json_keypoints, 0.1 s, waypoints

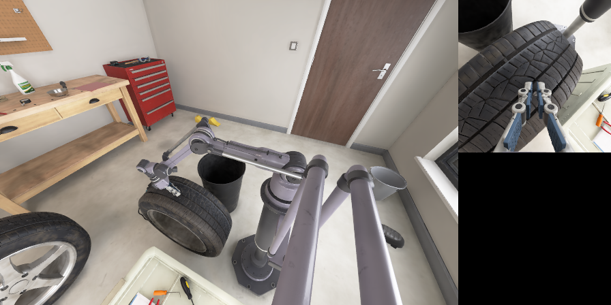R 516 72 683, -37 -22 -90, -74 66 14, 8. Camera 37 403 1396, 33 -69 -64, -90 -43 0
{"arm": {"points": [560.4, 98.5, 791.1, 526.4, 63.2, 680.7, 505.8, 81.7, 684.7]}}

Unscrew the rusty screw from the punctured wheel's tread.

{"arm": {"points": [561.9, 97.9, 787.2, 528.2, 62.5, 676.7, 506.9, 81.8, 680.8]}}
